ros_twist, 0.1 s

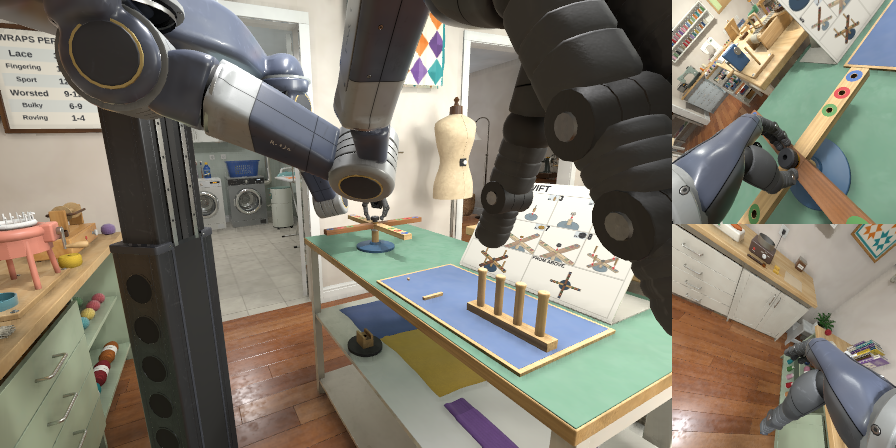R 468 -394 333, 2 1 -100, 41 -91 0, 96, tips 15 -12 123, 21 106 124, 4 106 125, -13 107 122, -28 104 102. L 218 681 126, 0 0 -100, -96 -29 0, 35, tips 15 -22 125, 23 -72 126, 6 -73 125, -10 -40 66, -22 -39 60. Base. Camera 409 -523 375, -27 94 -22, 96 27 -4

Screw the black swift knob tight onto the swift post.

right_twist: {linear: {x: 0.000, y: 0.000, z: 0.000}, angular: {x: 0.00, y: 0.00, z: 0.00}}
right_gripper: {position: 0.096}
right_thumb: {thumb_x: 0.000, thumb_y: 0.000, thumb_z: 0.000}
right_index: {index_x: 0.000, index_y: 0.000, index_z: 0.000}
right_middle: {middle_x: 0.000, middle_y: 0.000, middle_z: 0.000}
right_ring: {ring_x: 0.000, ring_y: 0.000, ring_z: 0.000}
right_little: {little_x: 0.000, little_y: 0.000, little_z: 0.000}
left_twist: {linear: {x: 0.000, y: 0.000, z: 0.000}, angular: {x: 0.00, y: 0.00, z: 0.45}}
left_gripper: {position: 0.025}
left_thumb: {thumb_x: 0.000, thumb_y: 0.028, thumb_z: 0.000}
left_index: {index_x: 0.000, index_y: -0.011, index_z: -0.004}
left_middle: {middle_x: -0.005, middle_y: -0.020, middle_z: -0.009}
left_ring: {ring_x: 0.000, ring_y: 0.000, ring_z: 0.000}
left_little: {little_x: 0.000, little_y: 0.000, little_z: 0.000}
cmd_vel: {linear: {x: 0.000, y: 0.000}, angular: {z: 0.00}}
